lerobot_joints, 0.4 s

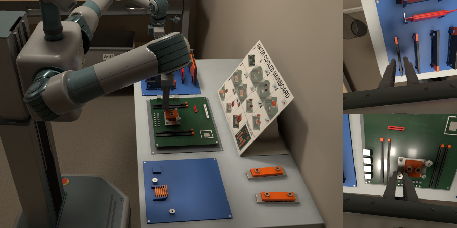R joints 119 8 -114 116 -70 61 94, 448 37 919, 0 1 -100, 5 -100 -1, 17. L joints 114 82 -107 132 97 -93 56, 403 425 922, 0 0 -100, 10 -99 0, 23. Torso joints 617. Base. Camera 444 -1229 1863, 2 79 -61, 100 0 4
{"right_j1.pos": 119.4, "right_j2.pos": 8.1, "right_j3.pos": -114.1, "right_j4.pos": 116.3, "right_j5.pos": -69.6, "right_j6.pos": 60.9, "right_j7.pos": 93.7, "right_grip.pos": 13, "left_j1.pos": 114.0, "left_j2.pos": 81.6, "left_j3.pos": -106.6, "left_j4.pos": 131.8, "left_j5.pos": 97.2, "left_j6.pos": -93.1, "left_j7.pos": 55.9, "left_grip.pos": 18, "t1.pos": 616.7, "forward.pos": 0.0, "left.pos": 0.0, "turn_left.pos": 0.0}

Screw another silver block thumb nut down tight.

{"right_j1.pos": 126.4, "right_j2.pos": 4.2, "right_j3.pos": -121.9, "right_j4.pos": 116.4, "right_j5.pos": -63.4, "right_j6.pos": 52.1, "right_j7.pos": 146.5, "right_grip.pos": 8, "left_j1.pos": 113.9, "left_j2.pos": 81.7, "left_j3.pos": -106.6, "left_j4.pos": 131.8, "left_j5.pos": 97.1, "left_j6.pos": -93.0, "left_j7.pos": 55.9, "left_grip.pos": 18, "t1.pos": 617.5, "forward.pos": -0.1, "left.pos": 0.0, "turn_left.pos": 0.0}
